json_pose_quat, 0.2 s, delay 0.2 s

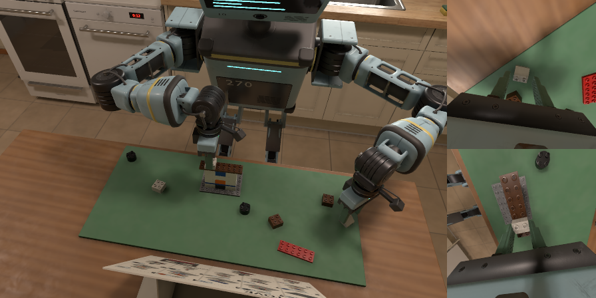R 457 -86 128, 0 0 -100, 100 3 0, 31. L 517 327 51, -1 0 -100, 68 -73 0, 46. Base. Camera 1080 52 843, -68 -11 -72, -17 99 1
{"right": {"position": [0.457, -0.086, 0.128], "rotation": [0.001, 0.698, 0.716, 0.002], "gripper": 0.031}, "left": {"position": [0.517, 0.327, 0.051], "rotation": [0.001, -0.931, -0.366, 0.002], "gripper": 0.046}, "base": [0.000, 0.000, 0.000]}

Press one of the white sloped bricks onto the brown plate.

{"right": {"position": [0.457, -0.086, 0.126], "rotation": [0.002, 0.698, 0.716, -0.003], "gripper": 0.047}, "left": {"position": [0.517, 0.327, 0.052]}}
